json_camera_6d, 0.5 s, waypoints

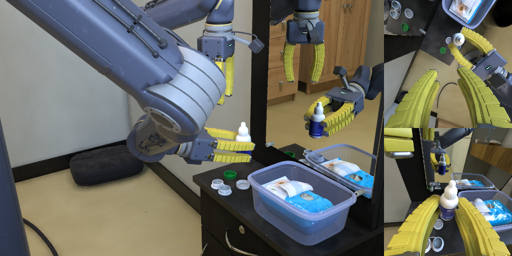R 125 46 1029, 90 10 42, 36 35 -86, 32. L 65 -75 1046, 3 92 39, -37 37 -85, 42. Camera 568, -3 -92 -39
{"right": {"position": [0.125, 0.046, 1.029], "rotation": [0.236, -0.930, -0.280, 0.361, 0.352, -0.864], "gripper": 0.032}, "left": {"position": [0.065, -0.075, 1.046], "rotation": [0.929, 0.121, -0.349, -0.369, 0.370, -0.852], "gripper": 0.042}}

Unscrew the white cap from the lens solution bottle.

{"right": {"position": [0.106, 0.050, 1.010], "rotation": [0.234, -0.931, -0.278, 0.368, 0.350, -0.861], "gripper": 0.001}, "left": {"position": [0.097, -0.047, 0.986], "rotation": [0.744, 0.232, -0.626, -0.667, 0.312, -0.677], "gripper": 0.042}}
